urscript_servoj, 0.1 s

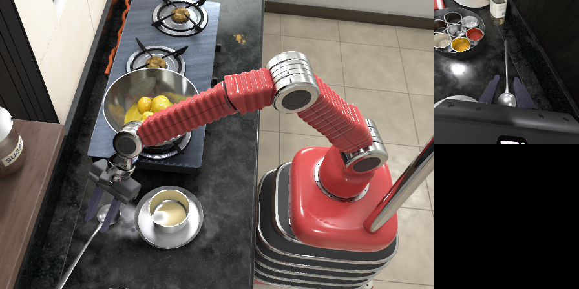R joints -13 36 85 -143 -38 -74, 726 271 95, 33 46 -82, 87 -49 8, 42. Camera 434 759 1242, -1 -56 -83, -99 -8 6
servoj([-0.2318, 0.6233, 1.4777, -2.4916, -0.6648, -1.2991])
rq_move(172)

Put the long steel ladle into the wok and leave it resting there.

servoj([-0.2320, 0.6229, 1.4781, -2.4915, -0.6639, -1.2982])
